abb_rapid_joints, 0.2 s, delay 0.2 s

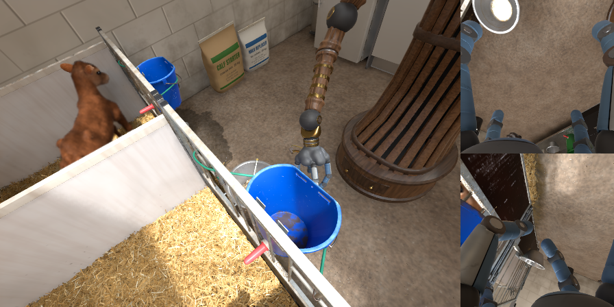R joints 25 31 -74 51 60 -31 -126, 750 -6 614, 38 49 -79, -75 66 5, 26, tips 0 -23 179, 146 0 157, 0 23 179, -146 0 158. L joints 68 105 -119 60 118 -73 74, 660 780 1128, 0 0 -100, 0 -100 0, 195, tips 0 110 179, 110 0 179, 0 -110 179, -110 0 179. Torso joints 443. Camera 1152 253 1496, -22 -58 -78, -80 57 -20
T_ROB_R: MoveAbsJ [25.1,31.4,-73.5,51.0,59.9,-31.4,-125.7], vmax, fine, tool0;
T_ROB_R: g_MoveTo 26.1;
T_ROB_R: Set_thumb [0.0,-22.9,179.0];
T_ROB_R: Set_index [145.9,0.0,157.5];
T_ROB_R: Set_middle [-0.1,22.7,178.5];
T_ROB_R: Set_ring [-145.8,0.0,157.7];
T_ROB_L: MoveAbsJ [68.0,104.8,-119.2,60.4,118.3,-73.3,74.4], vmax, fine, tool0;
T_ROB_L: g_MoveTo 195.4;
T_ROB_L: Set_thumb [0.0,109.8,178.8];
T_ROB_L: Set_index [109.9,0.0,178.8];
T_ROB_L: Set_middle [0.0,-109.9,178.8];
T_ROB_L: Set_ring [-109.9,0.0,178.8];
Set_torso [442.6];

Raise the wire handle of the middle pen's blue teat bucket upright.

T_ROB_R: MoveAbsJ [24.2,31.9,-73.1,50.0,60.8,-31.0,-126.2], vmax, fine, tool0;
T_ROB_R: Set_thumb [0.0,-23.0,179.0];
T_ROB_R: Set_index [145.5,0.0,157.9];
T_ROB_R: Set_middle [-0.1,22.8,178.5];
T_ROB_L: MoveAbsJ [67.9,104.7,-119.2,60.3,118.3,-73.4,74.3], vmax, fine, tool0;
